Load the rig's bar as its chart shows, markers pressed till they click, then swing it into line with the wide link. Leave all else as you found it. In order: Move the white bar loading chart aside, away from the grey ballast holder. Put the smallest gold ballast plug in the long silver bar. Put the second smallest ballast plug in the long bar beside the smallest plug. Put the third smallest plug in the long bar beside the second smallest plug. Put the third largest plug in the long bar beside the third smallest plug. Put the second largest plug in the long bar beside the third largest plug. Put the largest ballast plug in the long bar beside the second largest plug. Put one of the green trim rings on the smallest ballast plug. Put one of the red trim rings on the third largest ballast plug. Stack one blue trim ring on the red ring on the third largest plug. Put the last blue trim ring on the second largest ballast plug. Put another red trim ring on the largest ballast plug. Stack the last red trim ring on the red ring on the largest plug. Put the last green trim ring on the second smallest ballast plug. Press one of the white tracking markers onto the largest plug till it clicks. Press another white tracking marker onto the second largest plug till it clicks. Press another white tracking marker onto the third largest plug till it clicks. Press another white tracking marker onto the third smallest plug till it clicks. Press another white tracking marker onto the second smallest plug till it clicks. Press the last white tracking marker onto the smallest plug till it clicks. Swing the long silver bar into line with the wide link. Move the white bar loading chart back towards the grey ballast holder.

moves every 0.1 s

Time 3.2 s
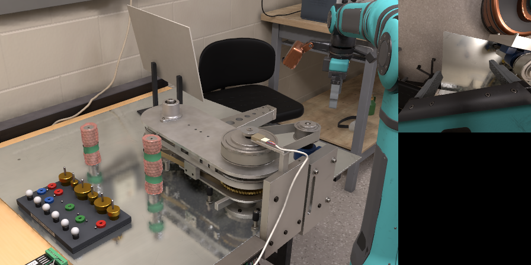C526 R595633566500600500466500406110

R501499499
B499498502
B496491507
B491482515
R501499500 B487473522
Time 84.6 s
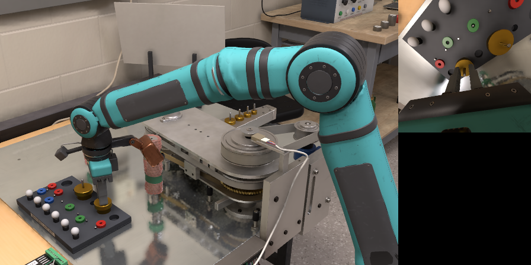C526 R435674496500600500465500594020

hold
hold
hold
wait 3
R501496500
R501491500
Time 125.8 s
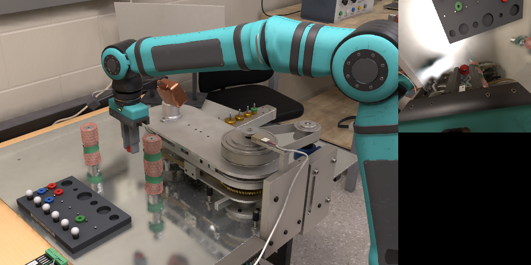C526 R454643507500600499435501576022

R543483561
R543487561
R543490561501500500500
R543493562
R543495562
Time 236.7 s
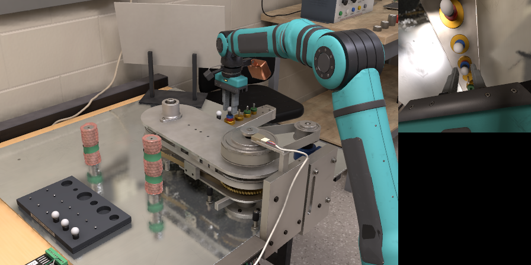C526 R522663611500600500435500576029

hold
R501497500
R501495500
R501486499
R500471497
R498457490
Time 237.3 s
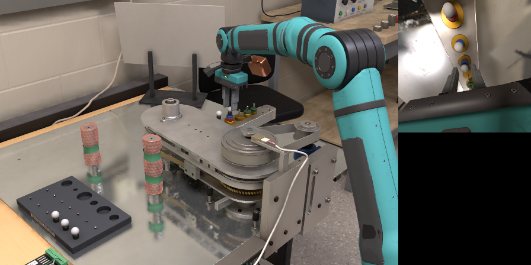C526 R521658611500600500435500576029

R495449476
R491451461
R486463445
R483475435
R482487429
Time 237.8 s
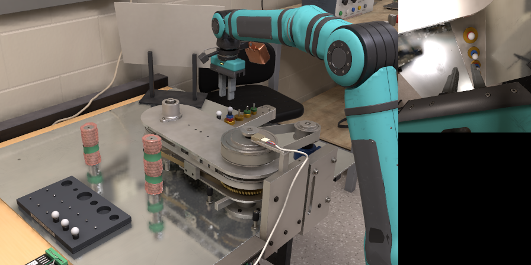C526 R517643593500600500435500576029

R482494427
R482497426
R481498426
R479498426
R475498427
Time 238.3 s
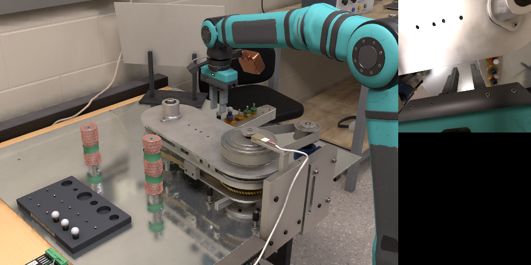C526 R509642565500600500435500576029

R470499430
R464499433
R459499437
R453499441
R447498446
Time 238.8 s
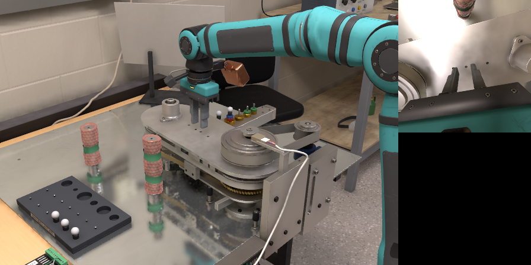C526 R494642540500600500435500576029

R442498451
R438499455
R436499458
R435499459
R434498460
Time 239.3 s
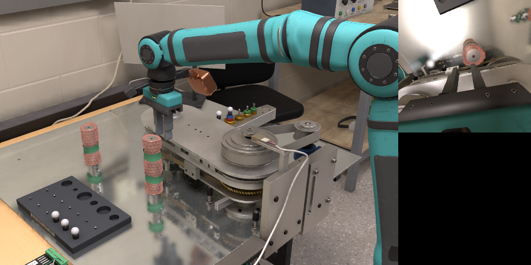C526 R471642523501600500435500576029

R434499460
R434498460
R434499460
R434498460
R434499460
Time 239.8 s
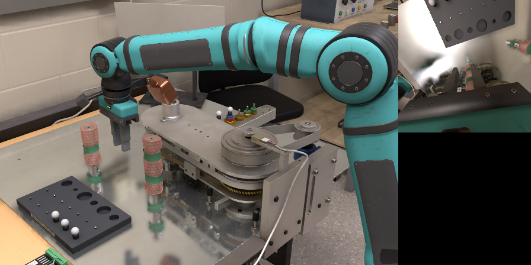C526 R448642509501600500435500576029

R434499459
R434499459
R435502460
R437507461
R443520465
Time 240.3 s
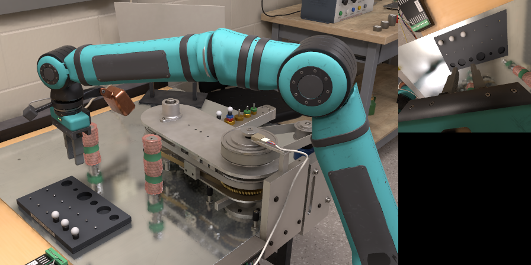C526 R420644491501600500435500576029

R453537470
R465552478
R478562485
R487560491
R494549495500499501500
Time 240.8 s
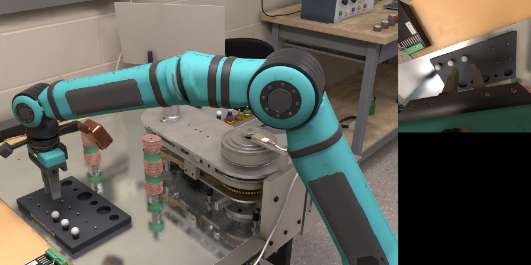C526 R409662484501600500435500576029

R498536497
R500521499
R501511499
hold
hold
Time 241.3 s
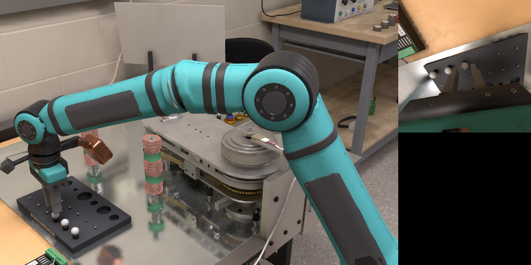C526 R408672484500600500434500575029

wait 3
R501500500
R501503500
R501509500
R501514500
R501515499
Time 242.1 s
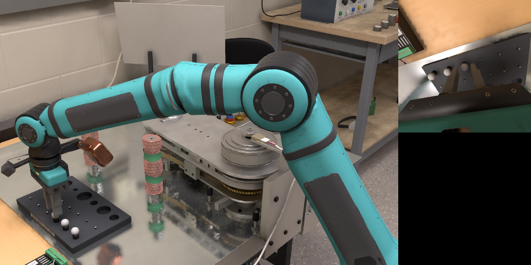C526 R408675484500600500434500575029

R501512499
R501507499
hold
R501501500
hold
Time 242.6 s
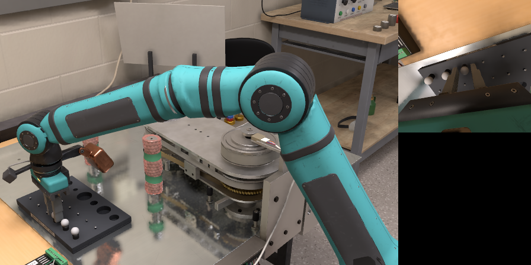C526 R408678484500600500434500575029

R501499500500500500471
hold
hold
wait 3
R501496499
R501491499
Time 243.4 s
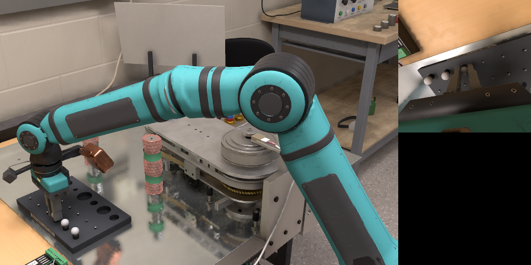C526 R408678484500600500434500575017

R501476500
R501460501
R502443504
R504432508
R506427516
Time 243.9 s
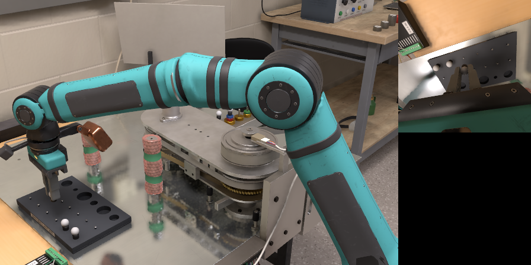C526 R408664485500600500434500575017

R508428526
R512439539
R515452552
R519469564
R521483570
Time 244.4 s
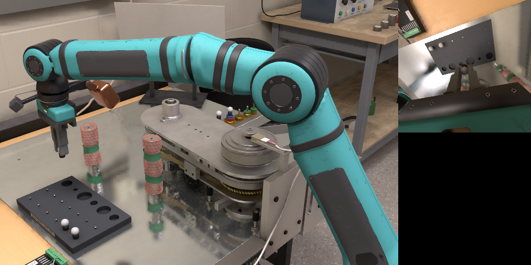C526 R413641503500600499434500575017

R522493574
R523497575
R523497576
R523498575
R525498574
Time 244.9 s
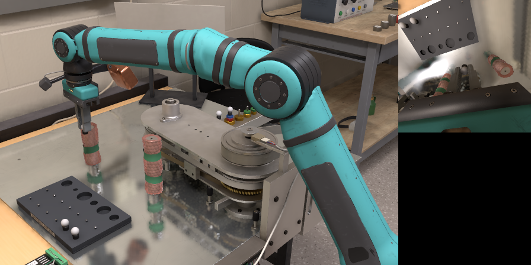C526 R420640532500600499434501575017

R529499573
R535498570
R541498567
R548498562
R554498557
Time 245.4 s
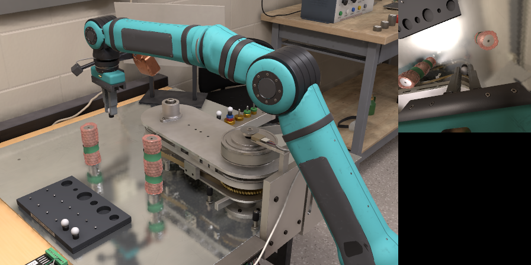C526 R432640557500600499434500575017

R560499551
R565498546
R568498542
R569498539
R569498538
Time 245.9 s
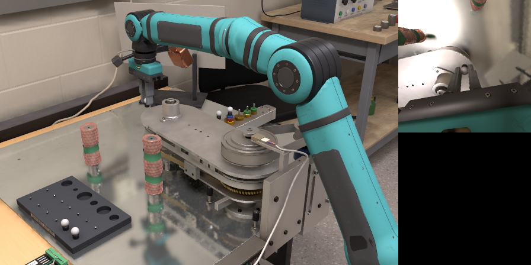C526 R459640577500600499434500575017

R570499537
R570498537
R571498537
R570498538
R571498538
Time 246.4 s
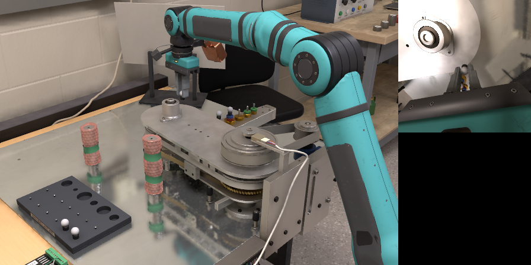C526 R485640593500600499434500575017

R570498538
R570498538
R570499537
R570500537
R569505537
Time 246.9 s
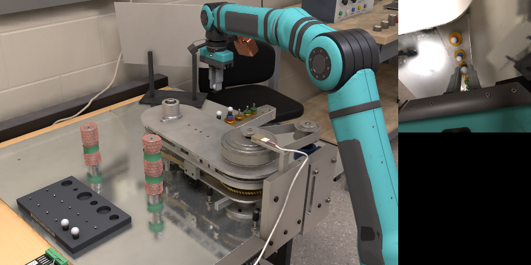C526 R512640608500600499434500575017

R566513535
R555529529
R542543521
R526546512
R514540506
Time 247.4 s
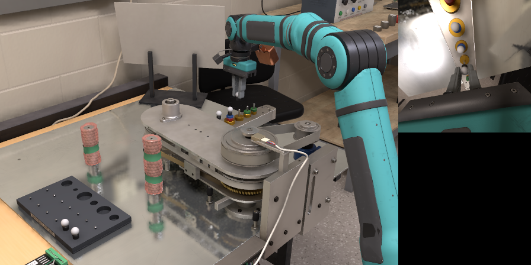C526 R529653618500600499434500575017

R507526502
R503514500
R501506500
hold
hold
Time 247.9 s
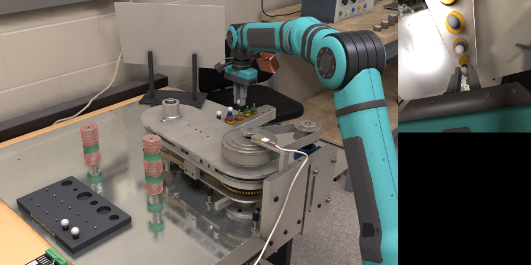C526 R530659618500600500434500575017

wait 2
R501499499
R501500499
R501502499
R500503499
R500505499
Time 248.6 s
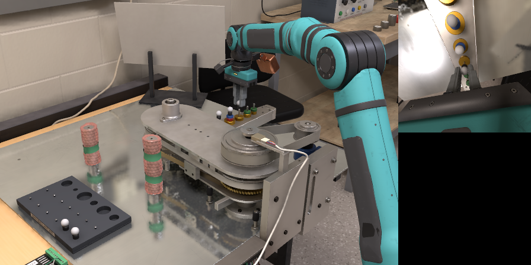C526 R530660618500600500434500575017

R501505499
R501506499
R501507499
R501507500
R501506499
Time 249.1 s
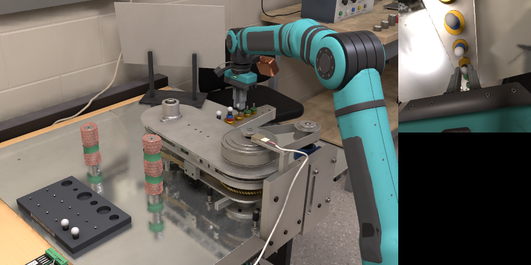C526 R530662618500600500434500575017

hold
R501502499
R501499499
hold
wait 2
R501498499500500500512
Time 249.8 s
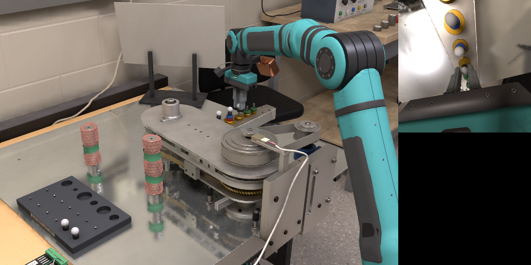C526 R530662618500600500434500575018

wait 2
R501498500
R501497500
R501495500
R501486499
R500471497
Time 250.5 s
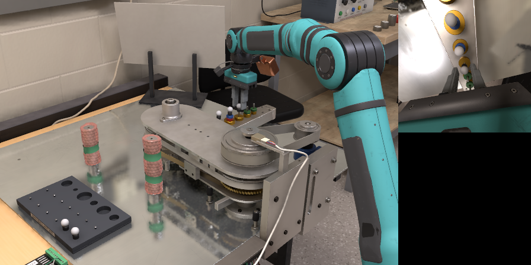C526 R530661618500600500434500575029

R497456489
R492448475
R487451459
R482463444
R479476434
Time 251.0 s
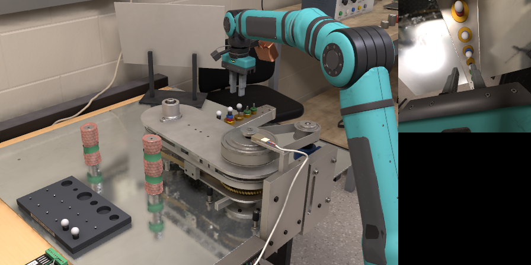C526 R526645608500600500434500575029

R476488428
R476494425
R475497424
R475498424
R475498424
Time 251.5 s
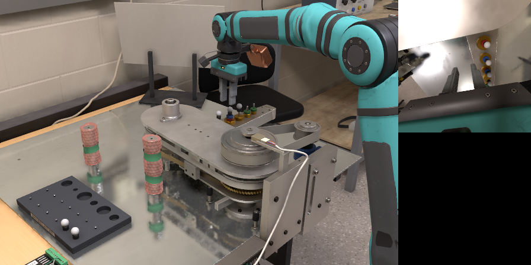C526 R517642580500600500434500575029

R473499425
R470499426
R466499428
R461499431
R456498434
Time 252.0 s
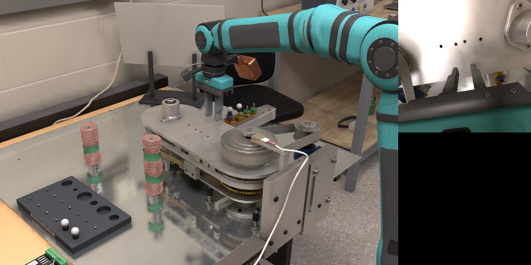C526 R505642551500600500434500575029

R451498438
R447498442
R442499446
R439499449
R437499450
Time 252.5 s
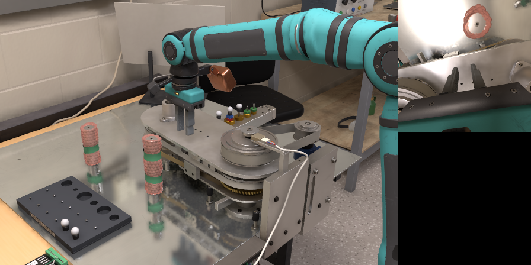C526 R487642531501600500434500575029

R437498451
R437498451
R436498451
R436498452
R436499452
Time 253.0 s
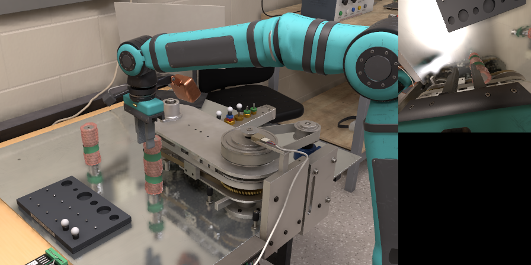C526 R460642510501600500434500575029

R436499452
R436499452
R436499452
R436501452
R437505452
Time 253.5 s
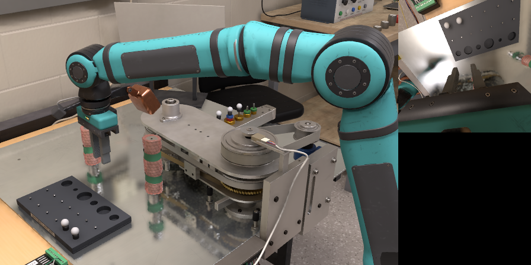C526 R438642493501600500434500575029

R442517456
R452535463
R464552472
R476564481
R486562489
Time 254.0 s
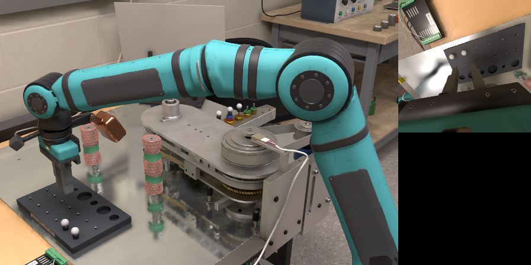C526 R419654478501600500434500575029

R493552494
R498537497
R500522498
R501511499
hold
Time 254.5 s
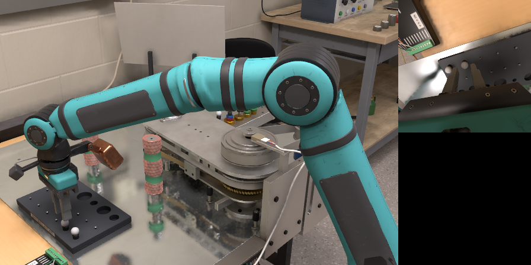C526 R416671476500600500434500575029

hold
hold
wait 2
R501501500
R501504500
R501510500
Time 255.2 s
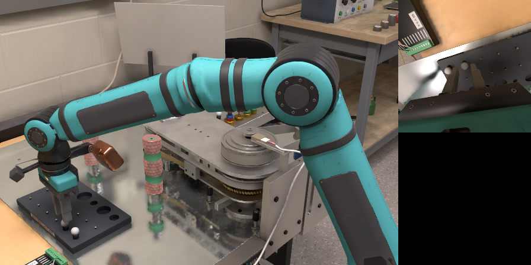C526 R416673476500600500434500575029

R501514499
R501515499
R501512499
R501507500
R501503500
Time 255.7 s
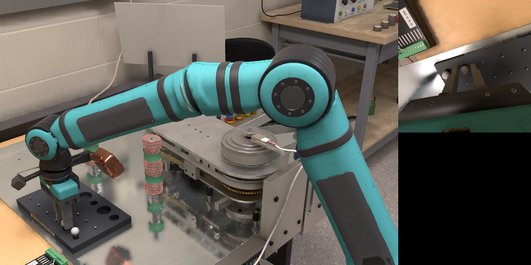C526 R416678476500600500434500575029

hold
hold
R501499499500500500471
hold
hold
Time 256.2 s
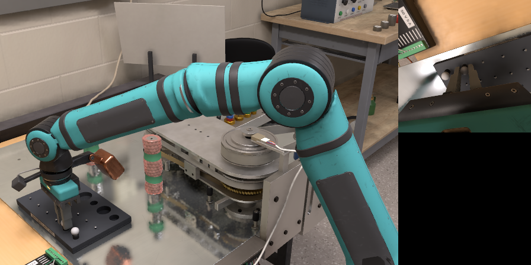C526 R416678476500600500434500575017

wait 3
R501496500
R501491500
R502476501
R504460503
R509444509
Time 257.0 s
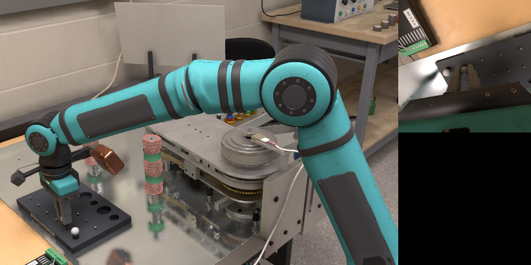C526 R416675476500600500434501575017

R515435516
R523434525
R530438534
R537445542
R542453548
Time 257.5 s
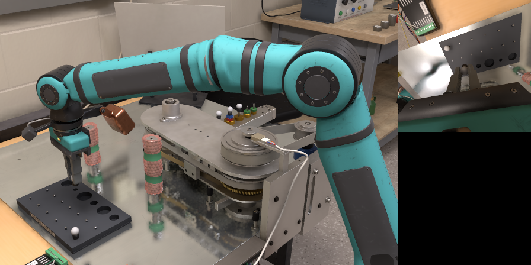C526 R424650487500600499434500575017

R546462552
R548469555
R550475557
R551480559
R552485560
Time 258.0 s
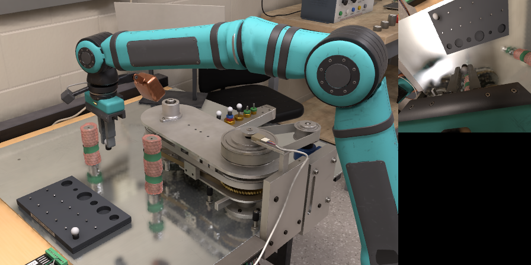C526 R442638508500600499434501575017

R552488560
R553491560
R553494560
R553496560
R553498560
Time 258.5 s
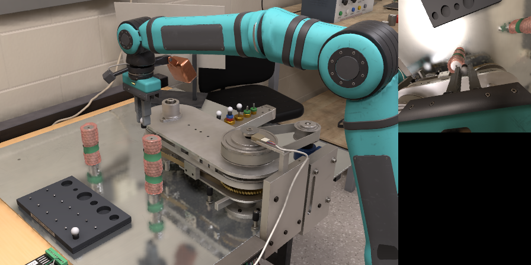C526 R460635530500600499434501575017

R553499561
R553499561
R552499561
R552499561
R553499560
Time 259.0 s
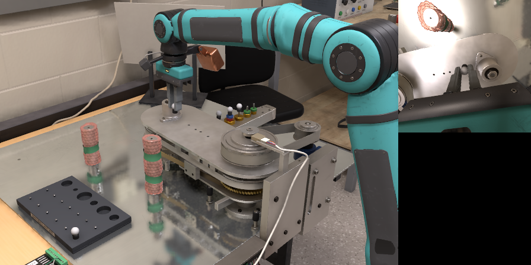C526 R481635556500600499434501575017

R553499560
R553499560
R553500561
R552502561
R552503561
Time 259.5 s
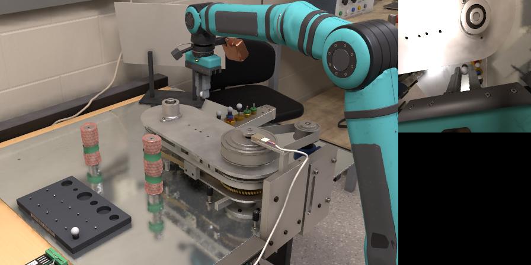C526 R499635577500600499434501575017

R552506560
R553507560
R553510559
R552513559
R551519558
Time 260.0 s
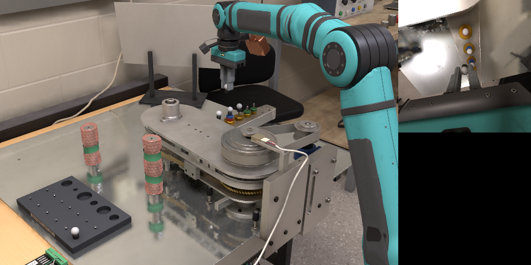C526 R520639604500600499434501575017

R549525556
R544534550
R537541542
R526541529
R516536517
